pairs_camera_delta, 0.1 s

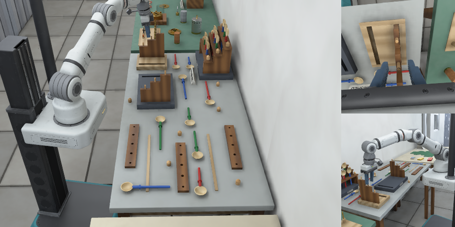R -130 -468 2180, 13 79 60, -3 -60 80, 40. Base. Camera 1969, 0 -80 -60

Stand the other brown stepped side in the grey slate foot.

position x=+6 y=+28 z=+21 rotation rx=+0.1 ry=+0.0 rz=+0.0 | base forward=+0 left=+0 turn_left=+0.0
